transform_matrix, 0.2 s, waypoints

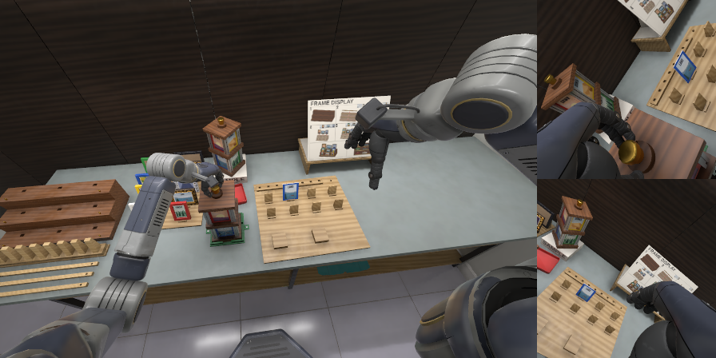R 400 -240 568, 0 0 -100, 100 0 0, 96, tips 15 -12 123, 21 106 124, 4 106 125, -13 107 122, -28 104 102. L 587 124 302, 0 1 -100, -87 49 1, 34, tips 15 -23 124, 24 -72 126, 6 -71 126, -10 -41 66, -22 -40 59. Base. Head -7 48. Camera 112 -11 870, 66 -8 -75, -12 -99 0
right matrix: 0.000 1.000 -0.002 0.400 1.000 0.000 0.003 -0.240 0.003 -0.002 -1.000 0.568; gripper: 0.096; thumb: 0.015 -0.012 0.123; index: 0.021 0.106 0.124; middle: 0.004 0.106 0.125; ring: -0.013 0.107 0.122; little: -0.028 0.104 0.102
left matrix: -0.490 -0.872 0.000 0.587 -0.872 0.490 0.012 0.124 -0.011 0.006 -1.000 0.302; gripper: 0.034; thumb: 0.015 -0.023 0.124; index: 0.024 -0.072 0.126; middle: 0.006 -0.071 0.126; ring: -0.010 -0.041 0.066; little: -0.022 -0.040 0.059
base: 0.000 0.000 0.000
head: -0.121 0.845

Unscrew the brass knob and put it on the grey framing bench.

left matrix: -0.837 -0.547 0.002 0.588 -0.547 0.837 0.004 0.124 -0.004 0.003 -1.000 0.302; gripper: 0.033; thumb: 0.014 -0.022 0.124; index: 0.024 -0.071 0.125; ring: -0.010 -0.040 0.066
